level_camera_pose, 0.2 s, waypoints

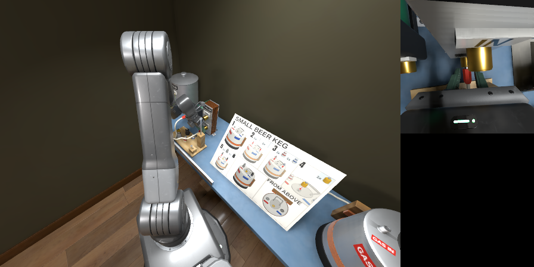R 8 590 610, 40 91 8, 64 -22 -74, 32. Base. Camera 1410, 0 72 70, 100 0 0
R502647402540591508564478426032 B500500500

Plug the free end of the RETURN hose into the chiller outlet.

R502647402542590509564478427032
